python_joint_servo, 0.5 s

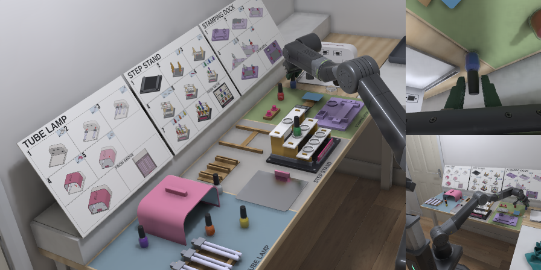R joints 39 69 19 -4 53 6, 701 -617 55, 45 -43 -78, 69 72 0, 26. Torso joints 283. Base. Camera -8 1401 1063, 43 -75 -50, -89 -43 -12
arm.servo_j([0.680, 1.203, 0.331, -0.066, 0.932, 0.107])
arm.gripper.move(0.026)
torso.move(0.283)
base.move(0.000, 0.000, 0.000)

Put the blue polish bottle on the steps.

arm.servo_j([0.680, 1.197, 0.292, -0.064, 0.977, 0.104])
arm.gripper.move(0.000)
